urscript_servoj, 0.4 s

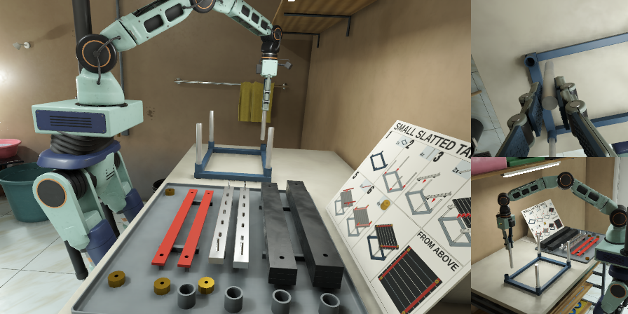R joints -22 52 23 59 -19 73 42, 560 354 233, -1 0 -100, 3 -100 0, 18. Torso joints 418. Base. Camera 474 -890 362, -2 96 -28, 100 4 5
servoj([-0.3903, 0.9042, 0.4069, 1.0384, -0.3304, 1.2654, 0.7263])
rq_move(222)
set_torso([0.418])
set_base([0.000, 0.000, 0.0000])

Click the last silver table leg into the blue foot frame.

servoj([-0.4799, 1.0282, 0.3907, 0.8295, -0.3420, 1.3293, 0.7427])
rq_move(239)
set_base([0.000, 0.000, -0.0001])
